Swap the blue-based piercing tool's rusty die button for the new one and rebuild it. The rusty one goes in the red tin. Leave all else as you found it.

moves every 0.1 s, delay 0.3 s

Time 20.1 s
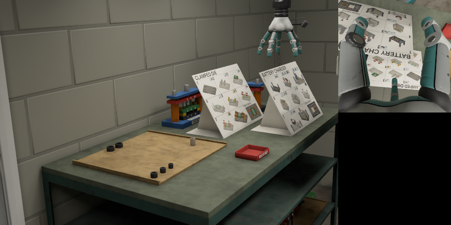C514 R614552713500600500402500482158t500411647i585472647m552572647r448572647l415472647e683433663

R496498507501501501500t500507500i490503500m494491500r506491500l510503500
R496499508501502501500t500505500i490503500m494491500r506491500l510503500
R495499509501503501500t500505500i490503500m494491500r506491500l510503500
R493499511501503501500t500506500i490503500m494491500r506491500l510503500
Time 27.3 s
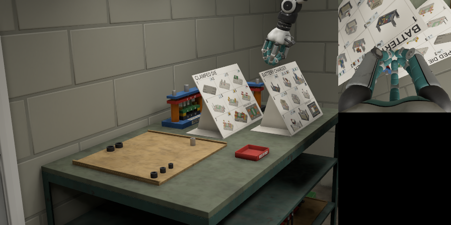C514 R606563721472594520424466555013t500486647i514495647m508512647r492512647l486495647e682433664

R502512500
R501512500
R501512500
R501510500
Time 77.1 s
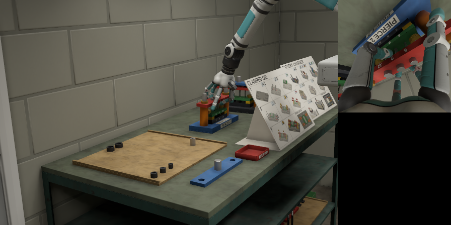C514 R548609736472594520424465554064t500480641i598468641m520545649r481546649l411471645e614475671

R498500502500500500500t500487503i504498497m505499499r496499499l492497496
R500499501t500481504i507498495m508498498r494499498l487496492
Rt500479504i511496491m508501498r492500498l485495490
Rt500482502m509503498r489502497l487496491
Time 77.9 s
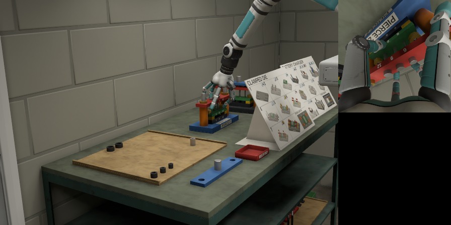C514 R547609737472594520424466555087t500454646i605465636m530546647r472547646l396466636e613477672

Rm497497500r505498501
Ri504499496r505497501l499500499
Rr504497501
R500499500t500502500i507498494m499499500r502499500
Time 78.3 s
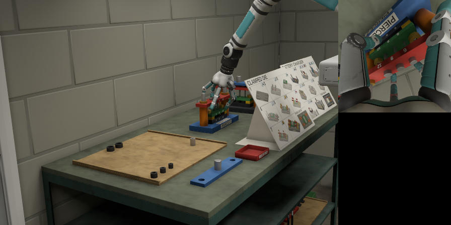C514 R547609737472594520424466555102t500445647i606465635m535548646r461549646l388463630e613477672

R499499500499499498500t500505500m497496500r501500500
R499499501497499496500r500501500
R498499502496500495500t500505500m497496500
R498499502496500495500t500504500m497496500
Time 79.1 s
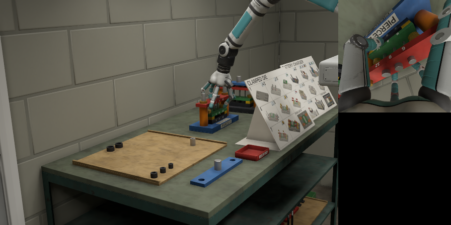C514 R545609738479597515421474556089t500451647i613464630m530541646r466547647l389464631e611480673

R499500501496500495500m502502501r501498501l496499496
R498499501497500495500
R499499501497499496500i501500500
R499499501498499497500i500500501r501499500l496499497
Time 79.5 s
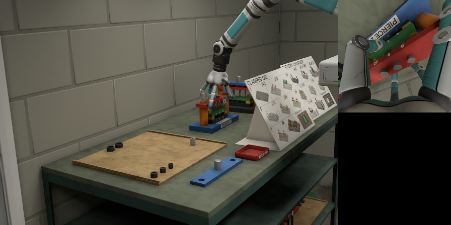C514 R545610738487599509418484556081t500454646i611464630m527538646r469542646l390464631e609485674

R500500501499500498500i500500501l495499495
hold
Ri501500499l499500499
Ri501500499
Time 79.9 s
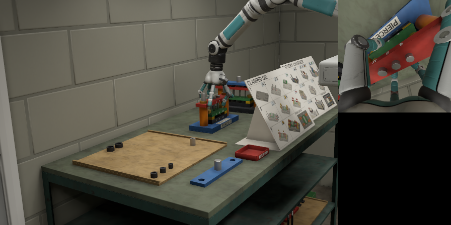C514 R544610738493600504417492555080t500452647i613463629m528539646r471539647l389464631e608490675

hold
Rl501500501
hold
R501500501
hold
R501499500i501501499
Rl501501501
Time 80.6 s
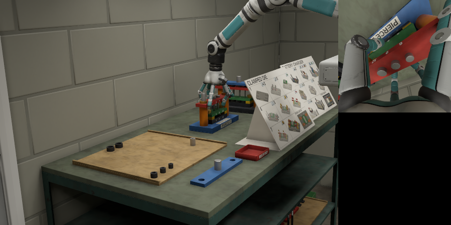C514 R544610739494600504417493556080t500452647i613463629m528539646r471539647l387463628e607491675

Ri500501500
R500499500t500504500m498497500r502497500
R499499501t500507500m496495500r504494500
Rt500510500m494492500r506492500
Rt500511500m493491500r507491500
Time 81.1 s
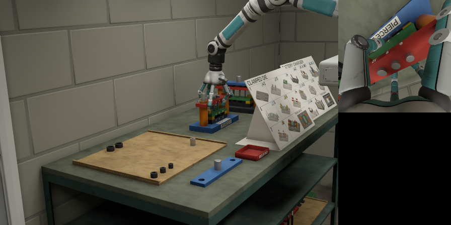C514 R544610739494600504417493555080t500453647i611463630m528539646r471539647l387463629e607491675

Rt500511500m493491500r507491500
Rt500505500m497496500r503496500
Rt500501499m500499499
Rt500507496i500501500m497494497r503494497l503502503
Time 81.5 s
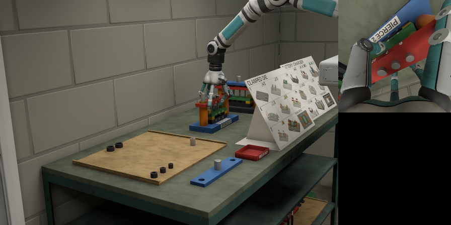C514 R544610739494600504417493555058t500465647i611463630m522530647r478530647l387463629e607491675

Rt500514494i497502503m493489495r507489495l505502505
R500499501t500518492i494503505m491486494r509486493l506503505
Ri493504506l506503505
R500495501500500500500i493504506m494486494r507486494l506503505
R499491501499500499500t500514494l506503505
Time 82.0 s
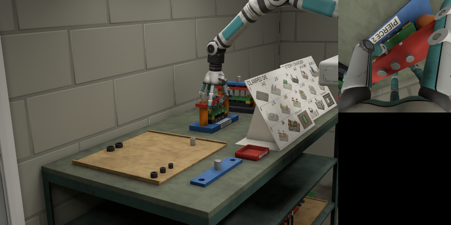C514 R544610739494600504417493555050t500469645i610463631m519528646r481528646l388463630e607491675

R499488501499501498500i496504504m495485494
R499486501499501497500m496484494r506485494l506504505
R500485501
R501489500500500499500
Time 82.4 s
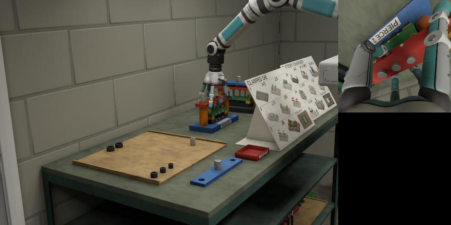C514 R544611739495600502417495555046t500472645i603463637m516528646r483527646l393463633e607493676

Ri498504502r505485494l506504504
hold
Rm496483494l506504504
R501489500i497505502r504484494l505504504
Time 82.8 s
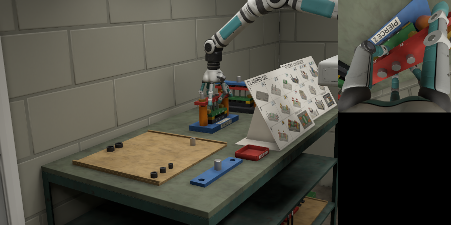C514 R543608739499600500417499556046t500471645i601463638m517528646r483527646l395464635e607493676

R501482499
R501473499t500515493i496505504m493486494r507487494
R501461499i494506504l505505504
R501457500
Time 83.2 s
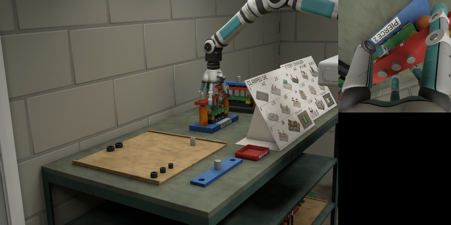C514 R543608739499600500417499556046t500471645i600464639m517528646r483527646l398464636e607493676

R501458500i498504502
R501461497500499500500i495505503r507486493l505504504
R499459493
R496462486500499500500
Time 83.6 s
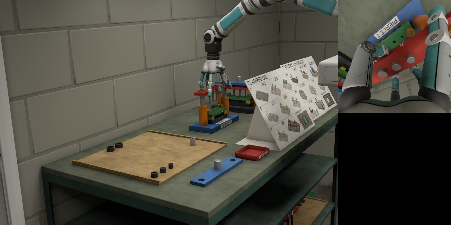C514 R543595739498600501417498556046t500472645i597465641m517528646r483528646l400465638e609485674

R493468478500498500500i494505504l505505504
R490477471
R488485467500499500500
R487491465500498500500r507485493l506505504
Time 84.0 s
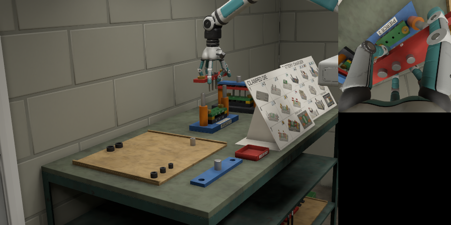C514 R542581737498600501416498555047t500472645i595465641m516528646r483528646l401465639e611477670

R488494465500498500500
R488494465500498500500
R488494466500498500500
R488494465
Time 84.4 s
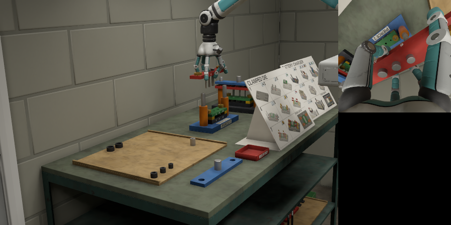C514 R537576723498600501415498553047t500472645i595465641m516529646r484528646l402465639e610470662

R488494465500498500500
R488493466
R488493466499498500500
R488493466499497500500
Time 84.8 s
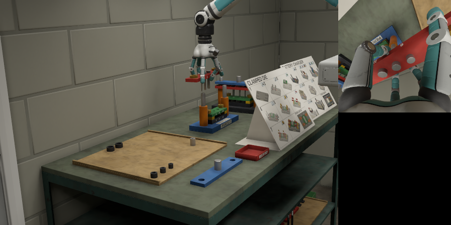C514 R531576708499600501414498550047t500472645i595465641m516529646r484528646l403465640e608467655

R488493466
R489494466500498501500
R489494466500497501500
R488494466500497500500
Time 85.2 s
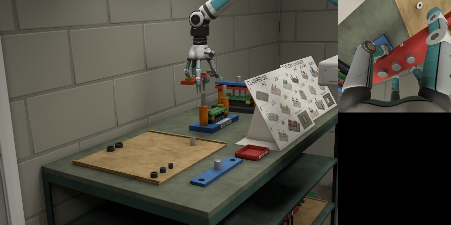C514 R525576692499600500412499547047t500472645i595465641m516529646r484528646l403465640e605465649

R488493466500498500500
R488494466500498500500
R488493466500497500500t500514493m494485493r506484493
R488493466499497501500
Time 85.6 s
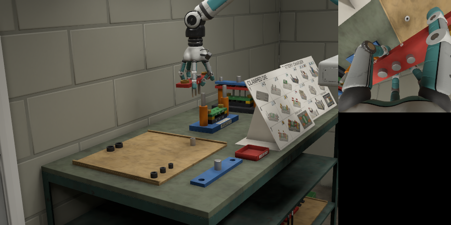C514 R519576677499600501410498544047t500472645i595465641m516529646r484528646l403465640e603464642

R488493466499498501500
R489494466500498500500
R489494466500497500500
R489494466500497500500
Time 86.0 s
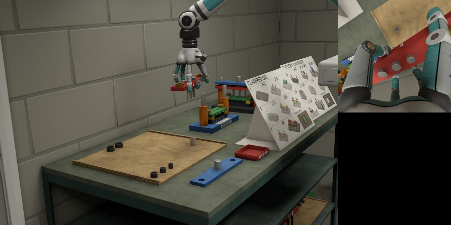C514 R513576662499600500409499541047t500472645i595465641m516529646r484528646l403465640e601464635

R488493466500498501500
R488493466500498501500
R488493466500497500500
R488493466500497500500
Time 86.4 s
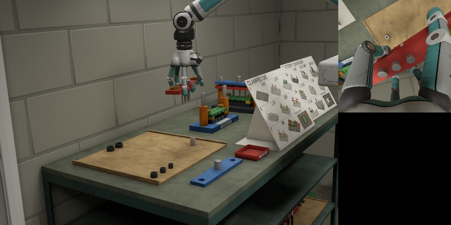C514 R507576647499600500407499537047t500472645i595465641m516529646r484528646l403465640e598466629

R488493466499498500500
R489493466499498500500
R489494466500497501500
R488493466
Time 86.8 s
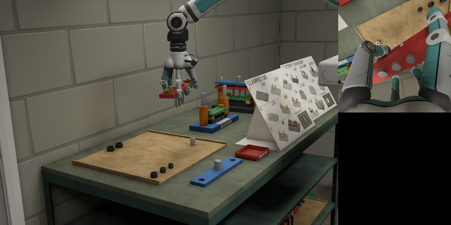C514 R501576632499600501406499534047t500472645i595465641m517529646r484528646l403465640e594468622

R488493466500498500500
R488493466500498500500
R489494466500497501500
R489494467
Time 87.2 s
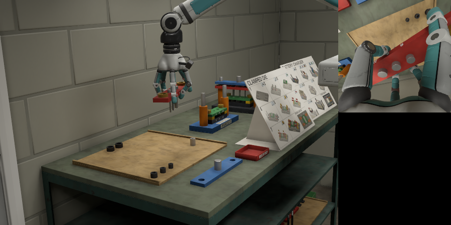C514 R495576617499600500405499531047t500472645i595465641m517529646r484528646l403465640e591473616

R489495467499498500500
R489501468499498500500
R490510471500498501500
R494518479500498501500
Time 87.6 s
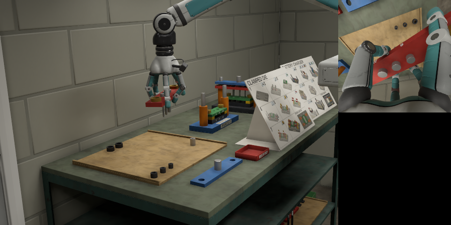C514 R489576601498600501404498527047t500472645i595465641m516529646r484528646l403465640e588479609

R497524487500498501500
R499528495
R501530499500498500500
R502531500
